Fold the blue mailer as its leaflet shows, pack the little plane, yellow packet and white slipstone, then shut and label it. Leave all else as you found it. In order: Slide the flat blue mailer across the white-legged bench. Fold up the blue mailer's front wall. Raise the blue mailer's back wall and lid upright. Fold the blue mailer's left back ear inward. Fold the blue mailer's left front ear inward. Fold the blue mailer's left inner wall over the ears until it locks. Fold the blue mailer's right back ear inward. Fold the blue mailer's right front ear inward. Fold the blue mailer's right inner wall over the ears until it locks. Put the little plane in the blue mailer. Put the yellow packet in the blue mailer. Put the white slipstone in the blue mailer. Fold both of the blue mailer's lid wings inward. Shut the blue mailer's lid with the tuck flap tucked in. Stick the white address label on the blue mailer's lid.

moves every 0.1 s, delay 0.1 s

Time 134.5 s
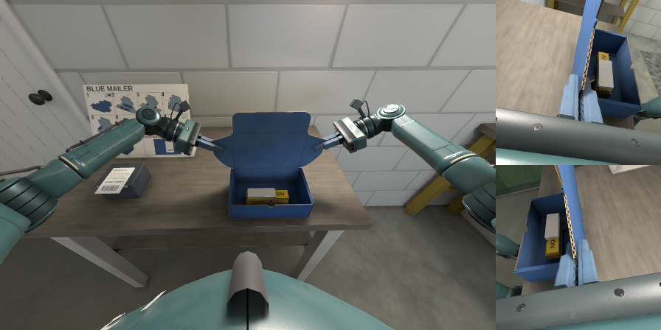C543 R552588363412547494493499600003e608562291 L478590363588547502502501400003e399567293 E500543

hold
hold
R500500498500512500500e521498479 L500500497499488500500
R500500494500524500500 L501501494499476500500
R500500491500529500500 L502501490499471500500e467491473
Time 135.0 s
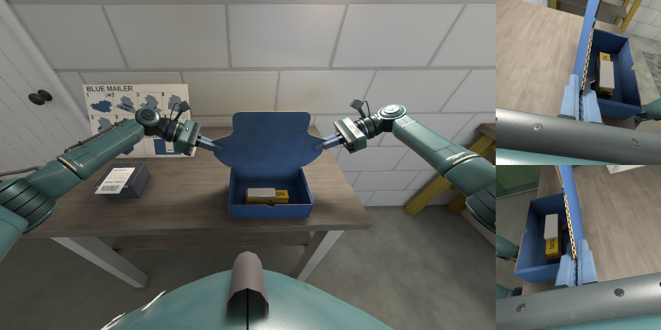C543 R552589362412547499499499600002e611562288 L478590363588547508508501400002e397567291 E500543

R500500492500529500500 L502501491498472500500e473482480
R499499494500525500500 L502501493498477500500e481478488
R499499495500519500500 L502502495498482500500e489477496
R499499497500516500500 L502502496497484500500e494483499
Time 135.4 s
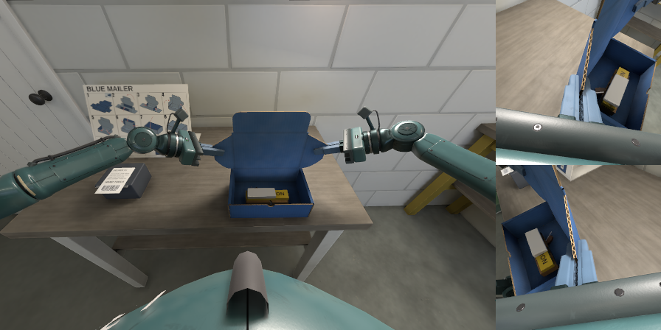C543 R551589359418546534538500592002e625560271 L479590360578546541546502411002e385561282 E500543

R499500498500516500500 L502502496497485500500e498496499
R499499497501515499500 L503502496498486500500e501512497
R499499497501514499500 L503502496499487500500e504523496
R498499497501514500500 L502502497499487500500e507527496
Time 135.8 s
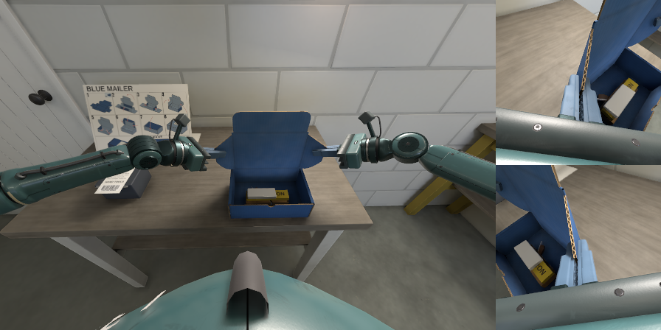C543 R551589357428547552558500581002e629556264 L480589358568546557564502423002e384559281 E500543

R497500496502513500500 L501502498499486500500
R497500495502512500500 L501503499499486499500
R496500496502511500500 L501503499500487499500
R496501496502511500500 L501503499500488500500
